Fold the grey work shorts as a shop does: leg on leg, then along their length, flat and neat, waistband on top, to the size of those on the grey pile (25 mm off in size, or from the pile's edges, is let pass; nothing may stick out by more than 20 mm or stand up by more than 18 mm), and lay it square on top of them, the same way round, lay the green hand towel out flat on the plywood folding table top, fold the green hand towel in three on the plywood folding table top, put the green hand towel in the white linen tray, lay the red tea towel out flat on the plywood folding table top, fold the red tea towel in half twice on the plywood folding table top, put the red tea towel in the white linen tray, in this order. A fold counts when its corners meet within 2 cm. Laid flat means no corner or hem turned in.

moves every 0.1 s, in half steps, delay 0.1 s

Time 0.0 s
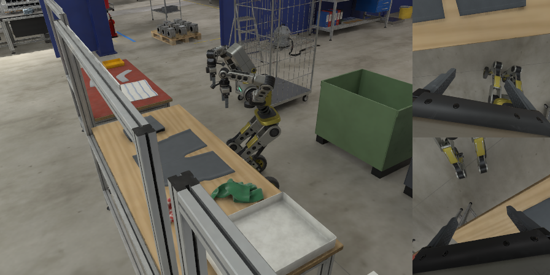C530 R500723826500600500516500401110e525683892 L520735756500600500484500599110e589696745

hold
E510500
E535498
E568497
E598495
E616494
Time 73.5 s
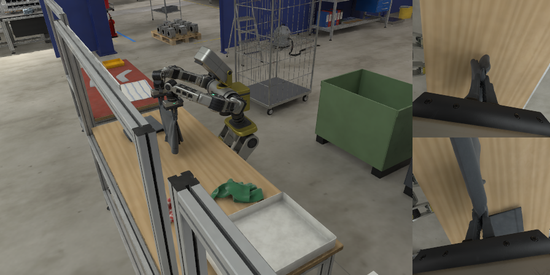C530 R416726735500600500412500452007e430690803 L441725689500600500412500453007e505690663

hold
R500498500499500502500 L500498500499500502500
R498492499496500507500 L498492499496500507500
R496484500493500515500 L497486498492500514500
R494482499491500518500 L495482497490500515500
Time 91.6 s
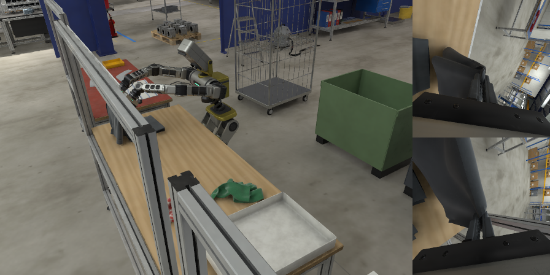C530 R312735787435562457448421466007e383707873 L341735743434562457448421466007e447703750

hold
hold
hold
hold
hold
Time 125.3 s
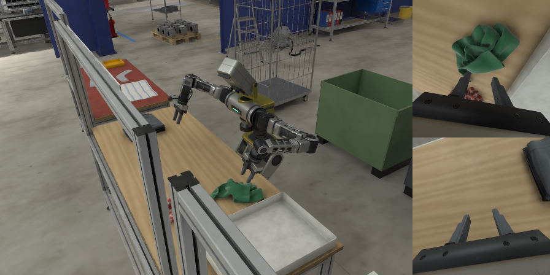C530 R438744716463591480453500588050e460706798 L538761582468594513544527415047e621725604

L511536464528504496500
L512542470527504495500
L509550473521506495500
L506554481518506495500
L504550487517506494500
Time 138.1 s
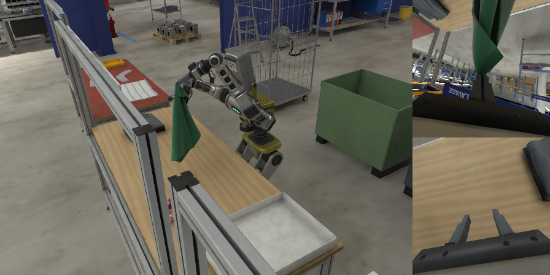C530 R438744716463591480453500588050e460706798 L460644630414550510488500401003e547676612

R519480464477478515500 L502500501
R517480463475478517500
R518480461475478517500
R518482461477476515500
R517482463477476515500
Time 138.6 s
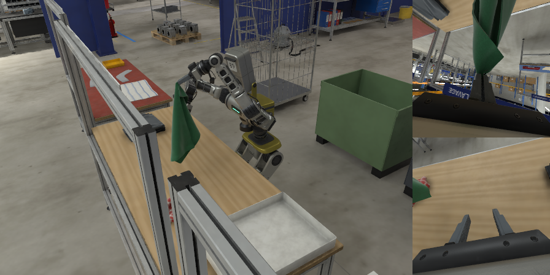C530 R442739707457579457438509578050e462708802 L460644630414550510488500401003e547676612

R519480464477478515500
R519480464477478515500
R518482461477478515503
R518482461475476517500
R519480464475476517500
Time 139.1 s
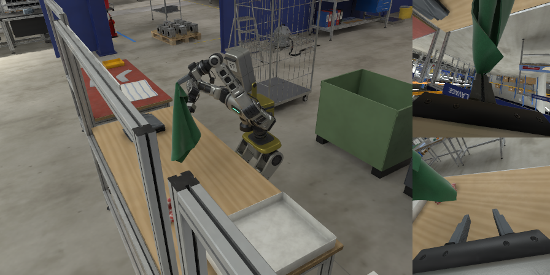C530 R448734695460559430419514558052e464712805 L460644630414550510488500401003e547676612

R519480464477478515500
R517482463477478515500
R518482461477478515500e496510499
R519480464475478517500e496506492
R519480464477476518500e493512490
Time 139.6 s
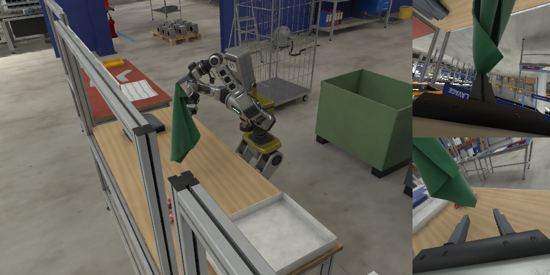C530 R453728685470535411407511536053e464716805 L460644630414550510488500401003e547676612

R519482464478476516500
R517480463477478515500
R517482466478480514500
R511490481486488509500
R502496494
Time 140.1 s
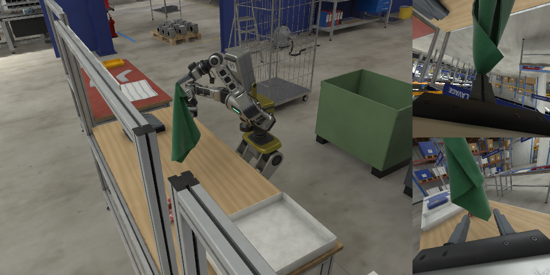C530 R458723675487511402401501514053e460722801 L460644630414550510488500401003e547676612

hold
R500500500
hold
hold
hold
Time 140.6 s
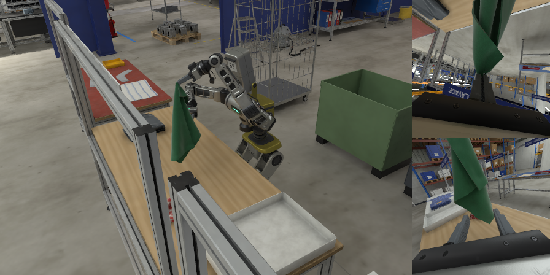C530 R458723674488509401401500512053e460723800 L460644630414550510488500401003e547676612

hold
hold
hold
R504490491500504500500e492510487
R507482483501508498497e484516471 Le506496499
R508480479501512498500
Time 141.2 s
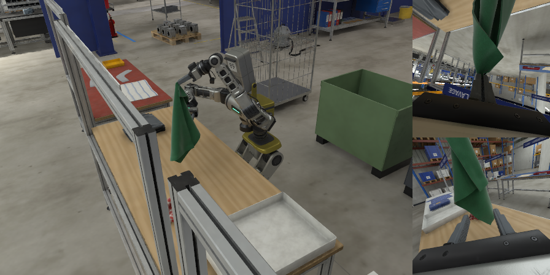C530 R459721673486509401401500514051e459724799 L460644631414550510488500401003e547676612

R505478479503512500500
R505480479503512500500
R505480479501514498495
R505480476501514498500
R505480476503512500500
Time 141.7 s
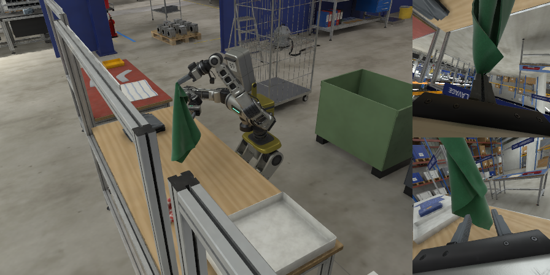C530 R460716668475511404403501525045e454725788 L460644630414550510488500401003e547675612

R502482477502514501500
R500484476503516500494
R500486473503516500500
R500488473503516500497
R499488474503516500500
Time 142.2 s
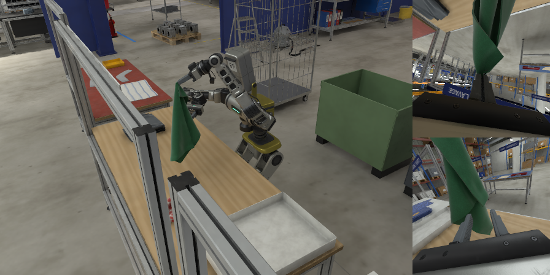C530 R461711660461514409408500539036e450721773 L460644630414550510488500401003e547675612

R497490473501516498500e496478448
R496494472501516498500
R494498471503514500500
R491500471
R488502472500502500497
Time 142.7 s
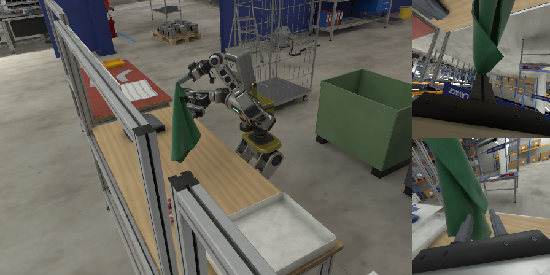C530 R460709652449516416414500552036e449717758 L460644630414550510488500401003e547675612

R486502472
R486502472
R484504474
R482506477
R482508477
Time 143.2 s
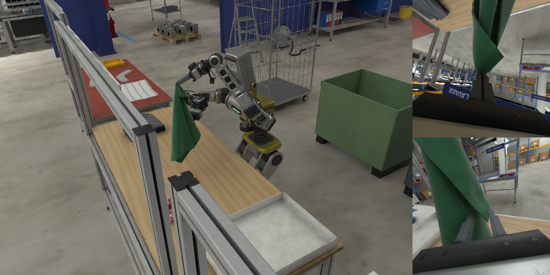C530 R455710644448516416415500552033e449718753 L460644630414550510488500401003e548675612

R482510480
R489508487
hold
hold
hold
hold
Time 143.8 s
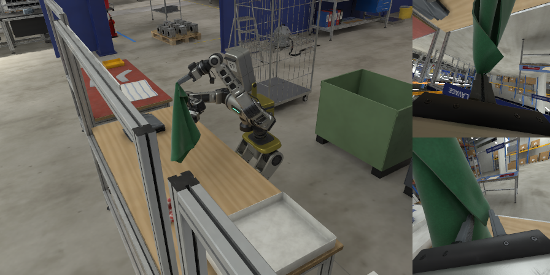C530 R452712641449516416415500552033e449719750 L460644630414550510488500401003e548675612

hold
R499498502500500500492
hold
hold
hold
R498500499500500500496
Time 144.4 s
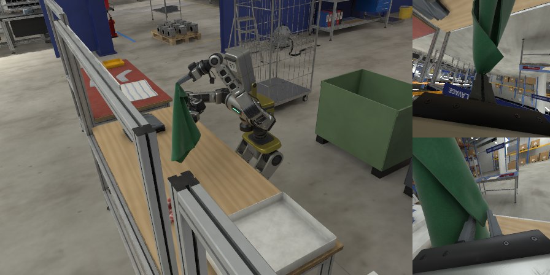C530 R452712641449516416415500552025e449719751 L460644630414550510488500401003e547675612

hold
hold
R500500500500500500490
R499500502500500500490
R499500502500500500497
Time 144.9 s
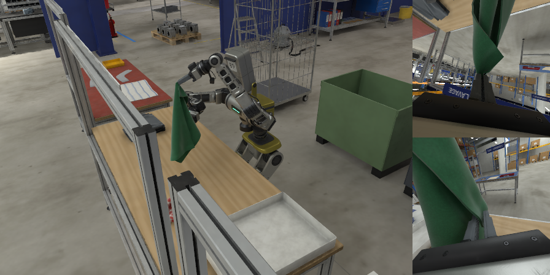C530 R452712641449516416415500552011e449719751 L460644630414550510488500401003e548675612

hold
R499500502
R499500502500500500506
hold
hold
R500500500500500500495
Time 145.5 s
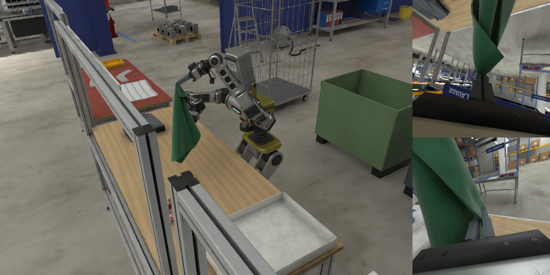C530 R452712641449516416415500552007e449719751 L460644630414550510488500401003e548675612

hold
R497500500
hold
hold
hold
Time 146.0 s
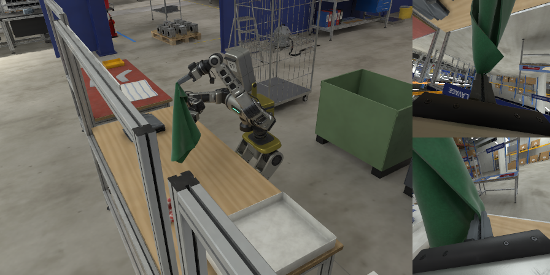C530 R451712641449516416415500552003e449720751 L460644630414550510488500401003e548675612

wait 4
R493494517508490499500e497480535 L498508499
R485488534515480496500e497464565 L497516498500500497500
R484482543519474494500e500466574 L496520499498500496500
R485480541519474494500e505466568 L498520499498500496500
R485478538518476496500 L498518496501500496500
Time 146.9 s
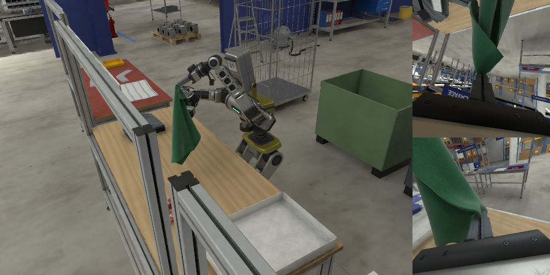C530 R448709649462527411408498539003e449714762 L460647630415552510488499401003e547676611

R484478535518476496500 L498518496501500496500
R481476536517474493500 L497520498498500496500
R484474535517474493500 L497520498498500496500
R485472534518474496500 L498520499501500496500
R485472534518476496500 L500520497501502496500
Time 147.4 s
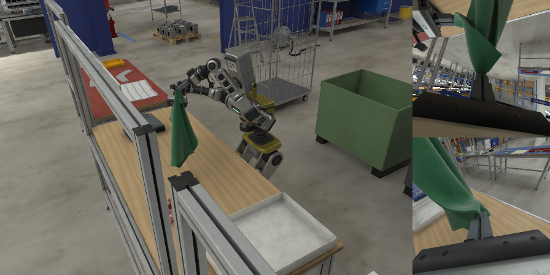C530 R444702659485543411401498516003e451707774 L459653629417555509488500401003e547678610

R486472529517476497500 L498518496
R487474528518478503500 L500516497500500497500
R490476525518486513500 L500514497498500496500
R490478520516494522500 L498514499500502497500
R490480517517498525500 L498512499500504497500
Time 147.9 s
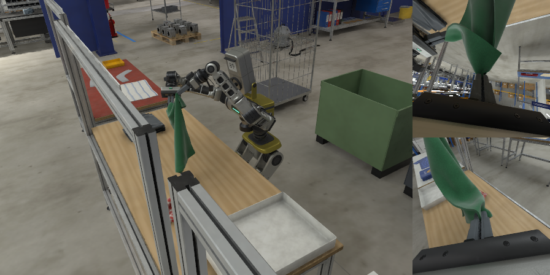C530 R440694667497557418400492498003e452703772 L459657629419558510488499401003e547680608

R488478516517498525500 L500512497
R490476517517496527500 L501512498500502497500
R489476519517496527500 L501510498500502497500
R488476516516498526500 L501510498500504497500
R488474516517498525500 L500512497
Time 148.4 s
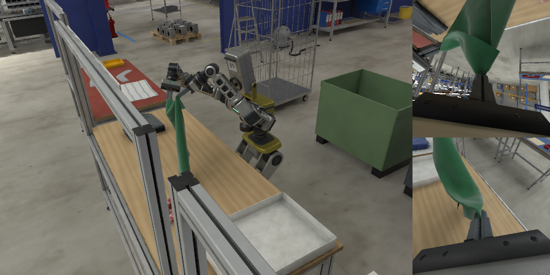C530 R437688671484567428405469492003e454695769 L459661628421560511485499401003e547682607

R488474516517498525500 L500512497500502497500
R489472515516496526500 L500512497500502497500
R488472516516496526500 L500512497
R488472516516498526500 L501512496498502499500
R488470513516498526500 L501512496500504497500
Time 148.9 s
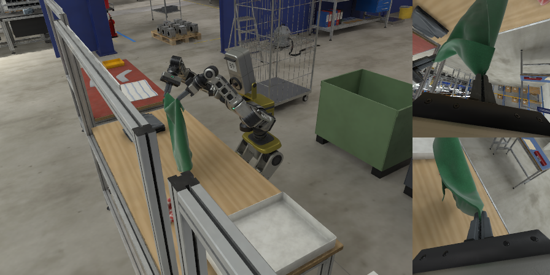C530 R434681676469572438416449483003e458687766 L458664627422562513483499401003e547684606

R488470513517498527500 L501512498
R488470513518496526500 L500512497500502497500
R489468515517496525500 L500512497500504497500
R488468513516498526500 L501512498
R489470512514498525500 L502510497500502497500
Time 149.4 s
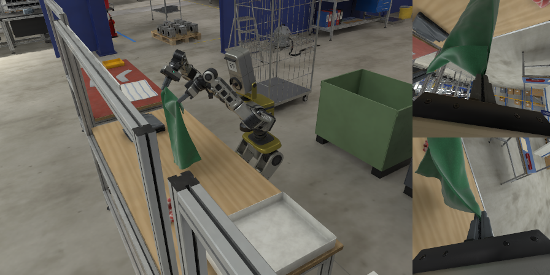C530 R430672680453572448431434471003e462680763 L458668626424564515480500402003e547685605

R494482508509498514500 L502506497
R498494503
hold
L500500500
hold
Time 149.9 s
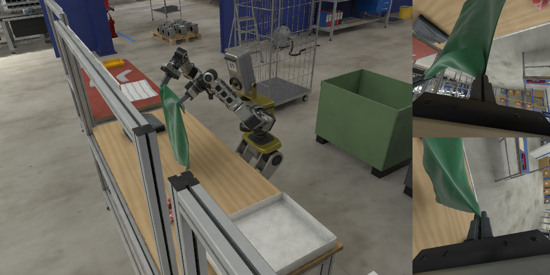C530 R429669681447570452438430466003e464677763 L459669626425564515480500402003e548686604

hold
hold
hold
hold
hold
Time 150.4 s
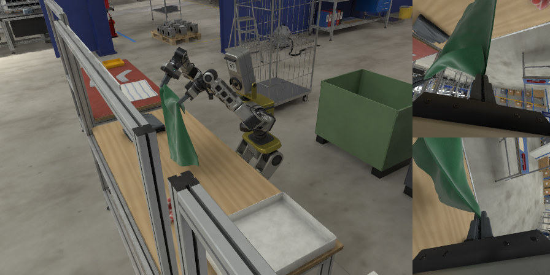C530 R429669681447570452438430466003e464677763 L459669626425564515480500402003e548686604

hold
hold
hold
hold
hold
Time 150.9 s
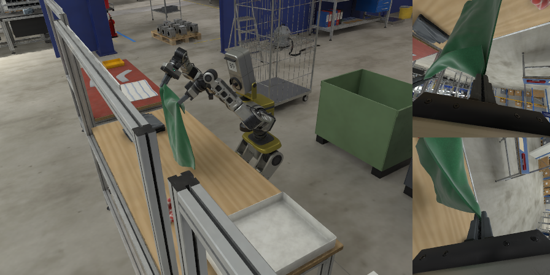C530 R429669681447570452437430466003e464677763 L459669626425564515480500402003e548686604

hold
hold
hold
hold
hold
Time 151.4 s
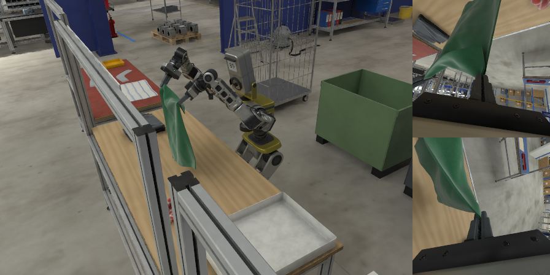C530 R429669681447570452437430466003e464677763 L459669626425564515480500402003e548686604

hold
hold
hold
hold
hold
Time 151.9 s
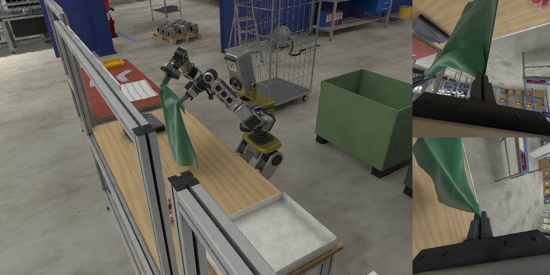C530 R429669681447570452437430466003e464677763 L459669626425564515480500402003e548686604

hold
hold
hold
L500500500511492498500
R499500502 L500500500522482496500
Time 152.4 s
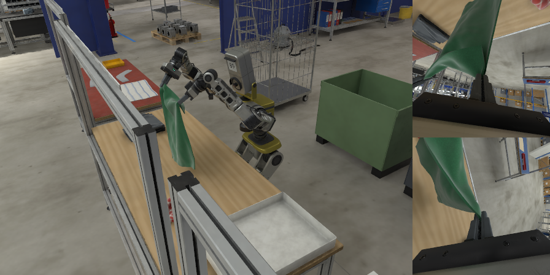C530 R429669681447570452437430466003e464677763 L459669626425564515481501402003e548686604

L501500498528478496500
R499500502502502501500 L501500498528478496500
L500500500528478496500
L500500500528478496500
R499498502 L500500500526478494500
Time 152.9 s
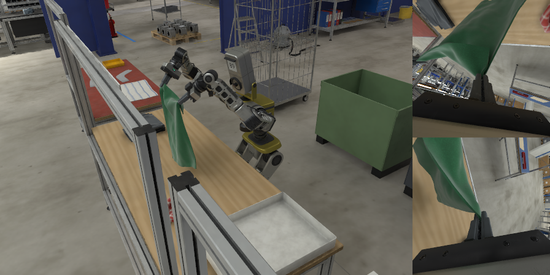C530 R429669681446570453437430466003e464677762 L459669626425564516499524403003e548686604

R499498504500502503500 L500500500526478494500
L500498500526478494500
R499500502 L501498498528478496500
L500500500528478496500
R499500502502500501500 L500500500526478494500
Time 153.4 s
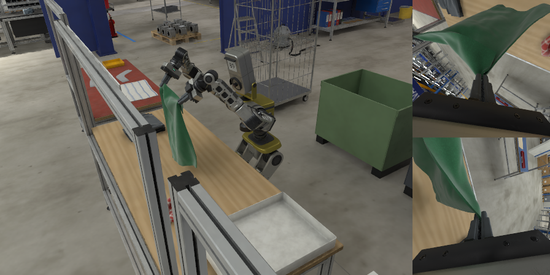C530 R429669682445570454438429467003e464677763 L459669626424563517523550417003e549686603

L501500498525478496500
R499500502502502501500 L503500500525476496500
L501500498528476496500
R499500502 L500498500528478496500
L500500500526480494500
